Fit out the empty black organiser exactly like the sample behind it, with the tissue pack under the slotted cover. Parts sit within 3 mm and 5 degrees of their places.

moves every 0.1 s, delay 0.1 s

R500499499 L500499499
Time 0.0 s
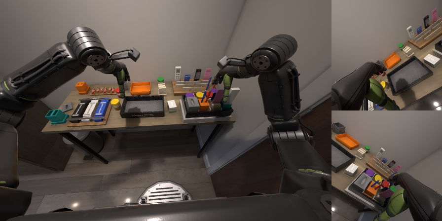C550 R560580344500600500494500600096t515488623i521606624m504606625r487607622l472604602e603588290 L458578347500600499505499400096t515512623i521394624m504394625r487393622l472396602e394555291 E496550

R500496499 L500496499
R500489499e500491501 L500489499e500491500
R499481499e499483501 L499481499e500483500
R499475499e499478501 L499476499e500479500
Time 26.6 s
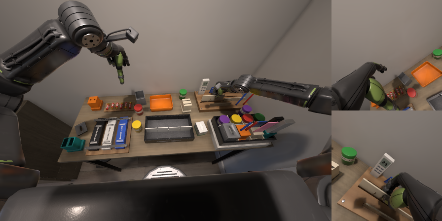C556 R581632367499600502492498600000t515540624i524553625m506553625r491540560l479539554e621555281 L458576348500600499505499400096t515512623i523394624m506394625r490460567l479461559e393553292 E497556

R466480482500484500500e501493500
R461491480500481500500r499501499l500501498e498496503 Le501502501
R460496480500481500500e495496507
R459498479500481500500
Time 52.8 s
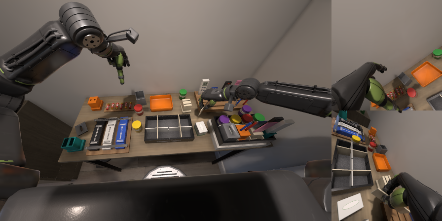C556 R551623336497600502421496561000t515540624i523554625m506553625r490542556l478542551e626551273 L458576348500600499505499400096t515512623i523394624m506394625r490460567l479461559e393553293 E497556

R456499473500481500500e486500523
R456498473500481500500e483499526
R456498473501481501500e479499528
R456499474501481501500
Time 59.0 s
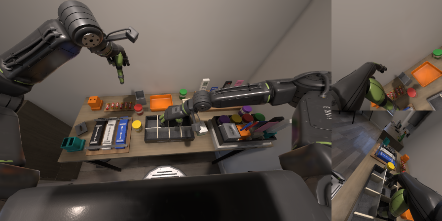C556 R508632317497600502401497512064t515507625i524586626m506586626r490540563l478540556e603557301 L458576348500600499505499400096t515512623i523394624m506394625r490460567l479461559e394553293 E497556

R508497520500519500500r500500502
R507496520500519500500r500500502l500500501
R507497520500519500500e500503499
R507497520500518500500e501503499
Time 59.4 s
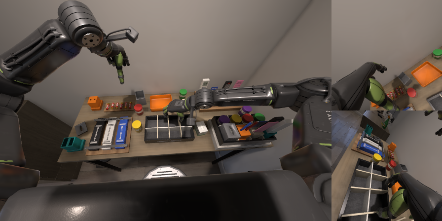C556 R512631327498600502410497543066t515506624i524587626m506587626r490540565l478540558e606560299 L458576348500600499505499400096t515512623i523394624m506394625r490460567l479461559e394553292 E497556

R507496521500518500500l501499501
R508497520500519500500
R508497520500519500500
R508497520500519500500
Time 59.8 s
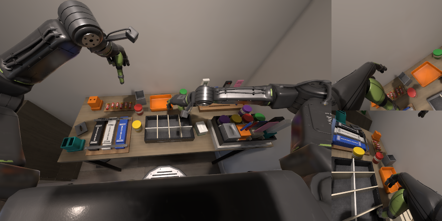C556 R516630337498600502426497567066t515506624i524587626m506587626r490540566l479539559e606562298 L458576348500600499505499400096t515512623i523394624m506394625r490460567l479461559e394553292 E497556

R507496520500518500500
R507497520500518500500
R507497520500518500500
R507497520500518500500
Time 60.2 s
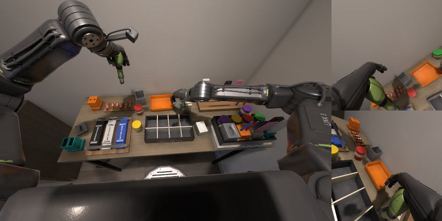C556 R519629346499600502448498585066t515506624i524587626m506587626r490540566l479539560e604564299 L458575348500600499505499400096t515512623i523394624m506394625r490460567l479461559e394553292 E497556

R507497519500518500500e490500507
R507496520500519499500
R507496520500519499500
R507497519500518500500
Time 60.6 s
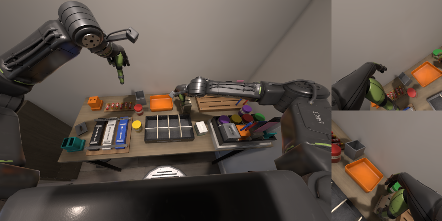C556 R522628355500600502474498597066t515506624i524587626m506587626r490540566l479539560e601565302 L458576348500600499505499400096t515512623i523394624m506394625r490460567l479461559e394553292 E497556

R508497519501518500500
R508497520501518500500
R508497520500518500500
R507496520500518500500e485498509
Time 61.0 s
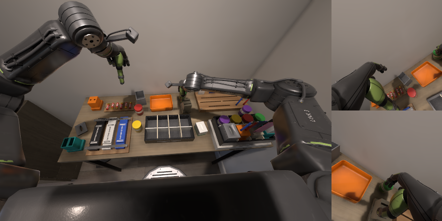C556 R526627364500600502502498600066t515506624i524587626m506587626r490540566l479539560e596567305 L458576348500600499505499400096t515512623i523394624m506394625r490460567l479461559e394553292 E497556

R507496520500519500500
R507496520500519500500
R507497520500518500500
R508498519500518500500
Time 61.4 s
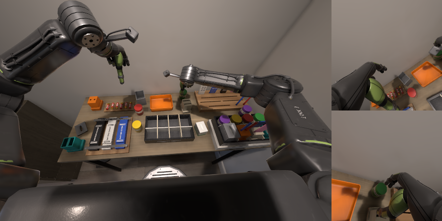C556 R529626374500600501530499595066t515506624i524587626m506587626r490540566l479539560e589566308 L458576348500600499505499400096t515512623i523394624m506394625r490460567l479461559e394553292 E497556

R508498519500517500500
R507500518500516499500
R504508511500511499500
R502515505500506500500
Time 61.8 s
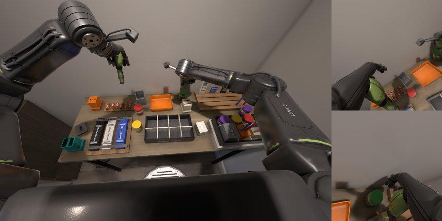C556 R532626382500600501553499585066t515506624i524587626m506587626r490540566l479539560e580567312 L458576348500600499505499400096t515512623i523394624m506394625r490460567l479461559e394553292 E497556

R502511501
hold
Re499497501
R500499499
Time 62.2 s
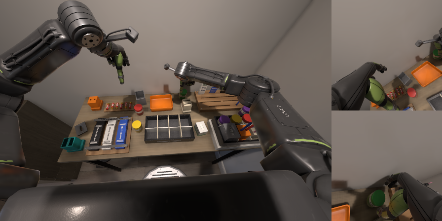C556 R533630383500600501556499583066t515506624i524587626m506587626r490540566l479539560e578570312 L458576348500600499505499400096t515512623i523394624m506394625r490460567l479461559e394553292 E497556

hold
R500501499
R500509500500501500500
R499518500
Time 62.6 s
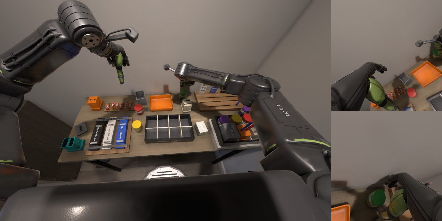C556 R533631383500600501556499583066t515506624i524587626m506587626r490540566l479539560e578569312 L458576348500600499505499400096t515512623i523394624m506394625r490460567l479461559e394553292 E497556

R499520499
R500517499500500499500
R500510499
R500503499500500500500
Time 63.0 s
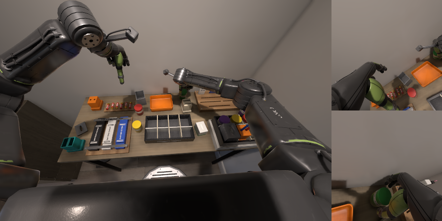C556 R532640383501600500556499583066t515506624i524587626m506587626r490540566l479539560e575573312 L458576348500600499505499400096t515512623i523394624m506394625r490460567l479461559e394553292 E497556

hold
hold
Rt500505500i500496500m500495500
hold
Ri500496500m500495500
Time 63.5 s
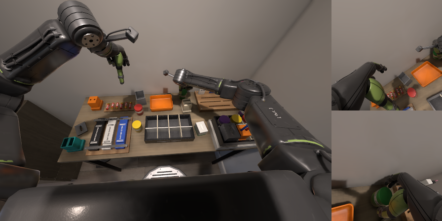C556 R532640383501600500556499583062t515508625i524585626m506585626r490540566l479539560e574574312 L458576348500600499505499400096t515512623i523394624m506394625r490460567l479461559e394553292 E497556

Rt500504500i500495500m500495500
Rt500504500i500495500m500494500
Rt500504500i500495500m500494500
Rt500504500i500495500m500494500
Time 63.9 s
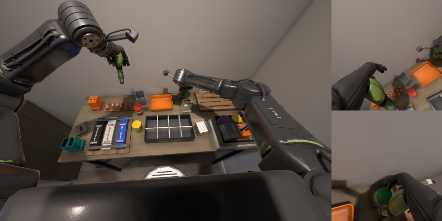C556 R532640383501600500556499583051t515513625i524579626m506578626r490540566l479539560e574574312 L458576348500600499505499400096t515512623i523394624m506394625r490460567l479461559e394553292 E497556

Rt500504500i500495500m500494500
Rt500499500i500495500m500499500
Ri500494500m500500499
Rt500503500i500499500m500497499
Rt501512499i499497499m500493498r500500498l500500499
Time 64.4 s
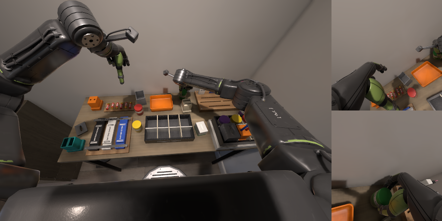C556 R532640383501600500556499583047t515512625i524574626m506575626r490540566l479539560e574574312 L458576348500600499505499400096t515512623i523394624m506394625r490460567l479461559e394553292 E497556

Rt502519498i499495499m500491498r500500497l500500497
Rt501520497i499492499m500491498l501500497
R501493498i499491498m500489497r500500497
R501485498r500500497l501501497
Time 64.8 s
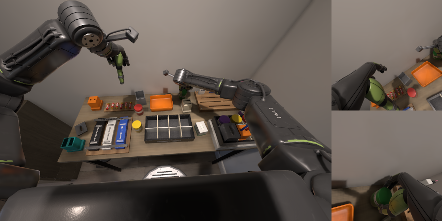C556 R532640383501600500556499583044t515515625i524574626m506574625r490540563l479539557e574574312 L458576348500600499505499400096t515512623i523394624m506394625r490460567l479461559e394553292 E497556

R499474497
R496464493500499500500r500500497l500500498e506481503
R490461484500497500500r500500497l500500498
R483465473500495500500
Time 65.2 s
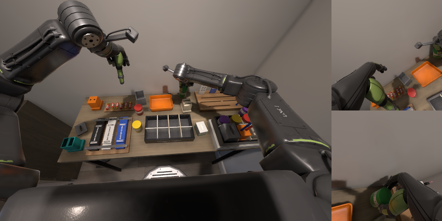C556 R531630382501600501556499583043t515515625i524573625m506573625r490540560l479540554e577569312 L458576348500600499505499400096t515512623i523394624m506394625r490460567l479461559e394553292 E497556

R478475464500494500500
R474486458500493500500r500501498l500501499
R473494457500493500500e497499501
R472498456499492500500e493500502
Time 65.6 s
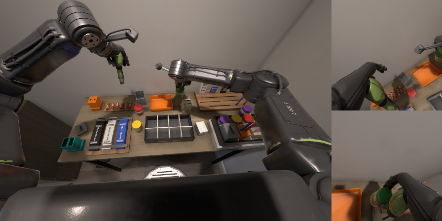C556 R522619368501600501548498588043t515515625i524573625m506573625r491540558l479540553e580565312 L458576348500600499505499400096t515512623i523394624m506394625r490460567l479461559e394553292 E497556

R472499456499492500500r499501499l500501499e488502503
R472499456499492500500
R472498456500492500500
R472498456500493500500r500502499
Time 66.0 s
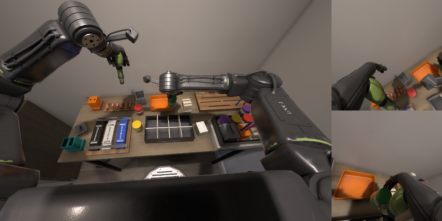C556 R509619349501600501537499593043t515515625i524573625m506573625r490541556l478541551e576566313 L458576348500600499505499400096t515512623i523394624m506394625r490460567l479461559e394553292 E497556

R472499456500493500500e475499505
R471499456499492500500e471482508
R472498456499492500500e468480507
R473498457500492500500e466485504
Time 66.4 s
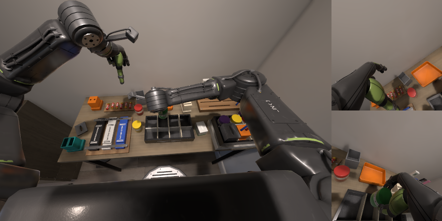C556 R498619332501600501528498596043t515515625i524573625m506573625r490543556l478542551e564564316 L458576348500600499505499400096t515512623i523394624m506394625r490460567l479461559e394553292 E497556

R474499458500493500500e462483502
R477500461499494500500e461483499
R483505471499495500500e472492498
R492512486e489510498
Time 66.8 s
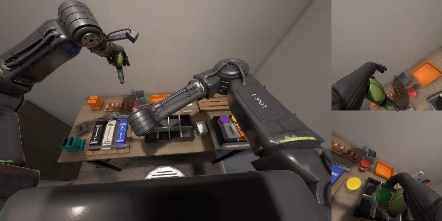C556 R484618311501600501516498599043t515515625i524573625m506573625r490543556l478542551e548557317 L458576348500600499505499400096t515512623i523394624m506394625r490460567l479461559e394553292 E497556

R498512495e497516498
R501506498e500509499
hold
hold
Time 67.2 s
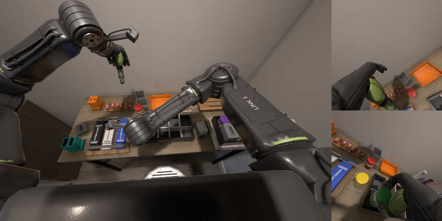C556 R482623308501600501514499599043t515515625i524573625m506573625r490543556l478542551e544561316 L459576348500600499505499400096t515512623i523394624m506394625r490460567l479461559e394553293 E497556

hold
R501500500500499500500t499519497
R501501501500498499500
R502501501500498498500
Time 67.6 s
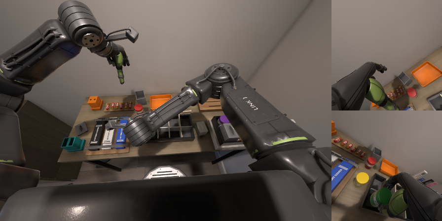C556 R482623308501600501513499599043t515515625i524573625m506573625r490543556l478542551e545561316 L458576348500600499505499400096t515512623i523394624m506394625r490460567l479461559e394553293 E497556

R501501500500498499500
R501501500
R501501499
R501503499
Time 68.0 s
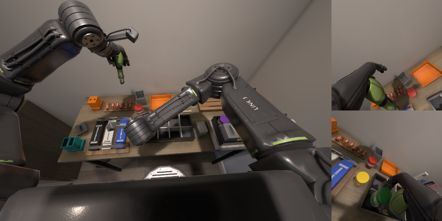C556 R482624308503600501510499599043t514515625i524573625m506573625r490543556l478542551e545561316 L458576348500600499505499400096t515512623i523394624m506394625r490460567l479461559e394553293 E497556

R501505499
R501509499t502519497i500493499
R501513499
R501518499e500516497
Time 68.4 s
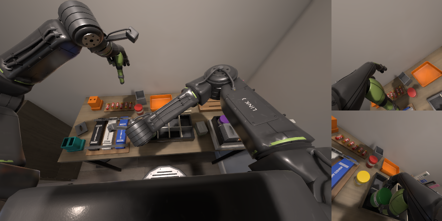C556 R482627308503600501510499599043t514515625i524573625m506573625r490543556l478542551e545562316 L458576348500600499505499400096t515512623i523394624m506394625r490460567l479461559e394553293 E497556

R501520499500500500500e501517497
R502518499e501515497
R501514499e502514497
R501508499e501511497
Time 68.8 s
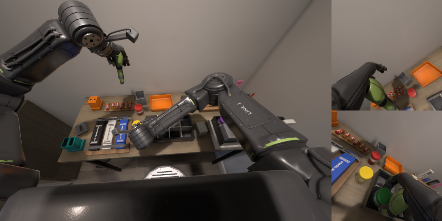C556 R482636309503600501510499599043t515515625i525573625m507573625r490543556l478542551e545569315 L458576348500600499505499400096t515512623i523394624m506394625r490460567l479461559e394553293 E497556

hold
hold
Rt501515498i499494499m500492498
R501499499t500505500i500498500m500497500
Rt500499500i500501500m500501500
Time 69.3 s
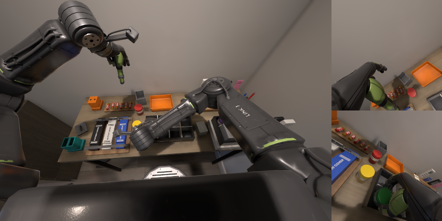C556 R482638309503600501510499599043t515515625i525573625m507573625r490543556l478542551e545572314 L458576348500600499505499400096t515512623i523394624m506394625r490460567l479461559e394553293 E497556

R501497499t500497500i500503500m500503500
R502488499t500495500i500505500m500505500
R504479501500501500500t500489499i500514499m500515499r500498504l500499501
R517480508500504500500t500493500i499512500m500512500l501498505
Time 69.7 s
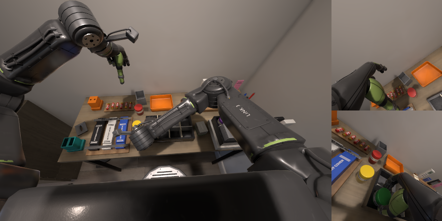C556 R482636308503600501510499599050t515512625i525576625m507577626r490543556l478542551e545571314 L458576348500600499505499400096t515512623i523394624m506394625r490460567l479461559e394553293 E497556

R532487515500508500500t500497500i499508500m500507500r500498507l500499504
R543492520500510501500t500501500m500501500r500500504l500499503e541491503
R548496523500512501500r500500502l500500502e546489501
R549498524500512500500r500500502
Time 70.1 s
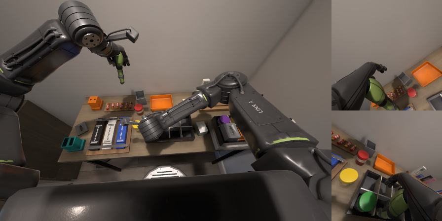C556 R494630315503600500521499598068t515505625i524588625m507588626r490541562l478540555e558567316 L459576348500600499505499400096t515512623i523394624m506394625r490460567l479461559e394553293 E497556

R547497523500512500500l500500502
R547497523501512500500r500500502
R549497523501512500500r500500502l500500502e545491488
R549498523500512501500e541488486
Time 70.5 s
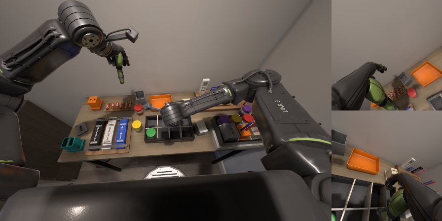C556 R515629325502600500539499592067t515506624i524588625m507588625r490541564l478540557e578564313 L458576348500600499505499400096t515512623i523394624m506394625r490460567l479461559e394553292 E497556

R549498522500513501500l501500501
R550498520500513500500
R550497519501513500500l501499501
R550497517501513500500e530493480
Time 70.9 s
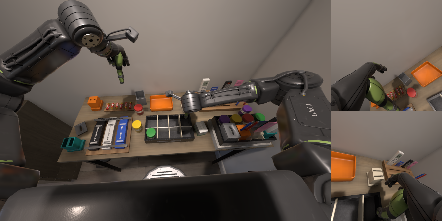C556 R537628335501600500556500583067t515506624i524588625m507588625r490541565l479540559e596560305 L458576348500600499505499400096t515512623i523394624m506394625r490460567l479461559e394553292 E497556

R551497515500513500500e528493479
R552497513500513500500e528494477
R552497510501513500500e525494477
R553497509501513500500
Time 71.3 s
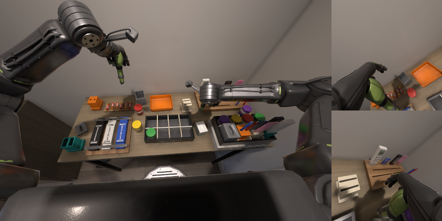C556 R560628342500600500571500570067t515506624i524588625m507588625r490541566l479539560e610557295 L458576348500600499505499400096t515512623i523394624m506394625r490460567l479461559e394553292 E497556

R552497507500513500500
R553497505500514499500
R552497503501514499500
R553497502501514500500e514496480
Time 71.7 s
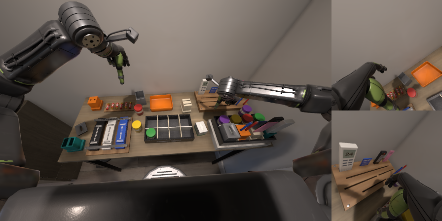C556 R584627346500600500584500554067t515506624i524588625m507588625r490541566l479539560e619556285 L458576348500600499505499400096t515512623i523394624m506394625r490460567l479461559e393553292 E497556

R553497501500514500500e511495483
R553496501500514500500e509496485
R552497501500513499500
R551498501501513499500
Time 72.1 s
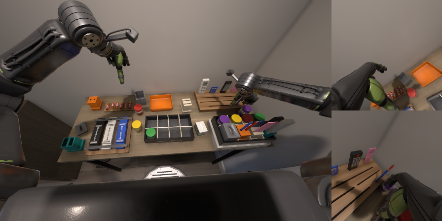C556 R608626347499600501594500535067t515506624i524588625m507588625r490541566l479539560e625554276 L458576348500600499505499400096t515512623i523394624m506394625r490460567l479461559e393553293 E497556

R547500500501512500500
R531508500500508500500
R513515499500504499500
R502511499
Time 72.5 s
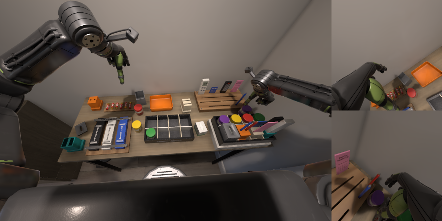C556 R627628347499600501598501518067t515506624i524588625m507588625r490541566l479539560e626555272 L458576348500600499505499400096t515512623i523394624m506394625r490460567l479461559e393553293 E497556

hold
hold
hold
hold
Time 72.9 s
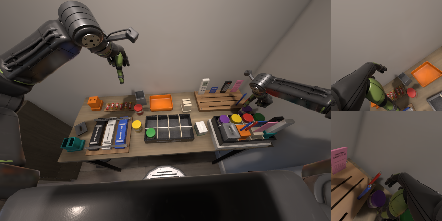C556 R628631347500600501598500517067t515506624i524588625m507588625r490541566l479539560e626556273 L458576348500600499505499400096t515512623i523394624m506394625r490460567l479461559e393553292 E497556

hold
R499498500
R498498500
hold
hold
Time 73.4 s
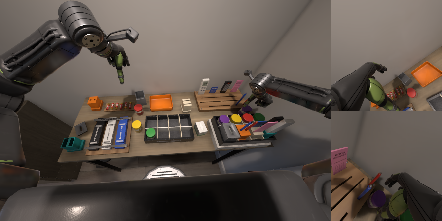C556 R628631347500600501598500517067t515506624i524588625m507588625r490541566l479539560e626556273 L458576348500600499505499400096t515512623i523394624m506394625r490460567l479461559e393553292 E497556

hold
R499508499499499500500
R498518498499497500500
R498521498
R499517499
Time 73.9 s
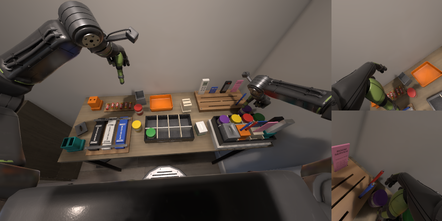C556 R628635347500600500598500519067t515506624i524588625m507588625r490541566l479539560e625557274 L458576348500600499505499400096t515512623i523394624m506394625r490460567l479461559e393553293 E497556

R500509499
R499502499500500499500
hold
hold
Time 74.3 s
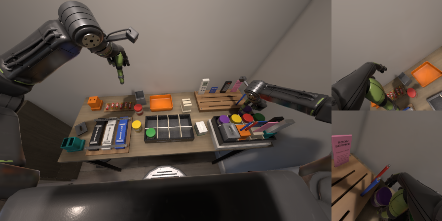C556 R628640347501600500598499520067t515506624i524588625m507588625r490541566l479539560e624559275 L458576348500600499505499400096t515512623i523394624m506394625r490460567l479461559e393553292 E497556

Rt500505500i500495500m500495500
hold
Ri500495500m500495500
Rt500504500i500495500m500495500
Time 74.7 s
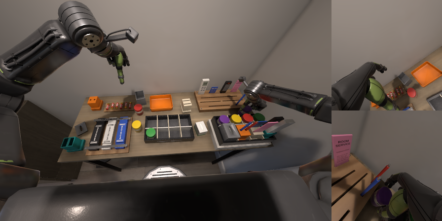C556 R628640347501600500598499520060t515509624i524584625m507584626r490541566l479539560e624559275 L458576348500600499505499400096t515512623i523394624m506394625r490460567l479461559e393553292 E497556

Rt500504500i500495500m500495500
Rt500504500i500495500m500495500
Rt500504500i500495500m500495500
Rt500504500i500495500m500494500
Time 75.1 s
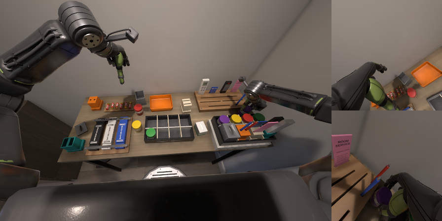C556 R628640347501600500598499520051t515513624i524579625m507579626r490541566l479539560e624559275 L458576348500600499505499400096t515512623i523394624m506394625r490460567l479461559e393553292 E497556

Rt500499500i500495500m500494500
Rt500503500i500499500m500498500
Rt501511498i500497499m500497498r500500498l500501498
Rt501519497i499495499m500495498r500500497l500500497
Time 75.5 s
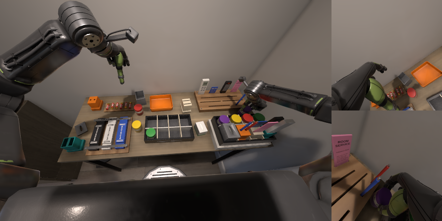C556 R628640347501600500598499520046t515513625i524574626m507574626r490541566l479539560e624559275 L458576348500600499505499400096t515512623i523394624m506394625r490460567l479461559e393553292 E497556

R499497499t501519497i499493499m499493498l501500497
R499489499t501518497i499490498m499490497r500500497l501500497
R499478499r500500497
R499467499l500500498e504486495
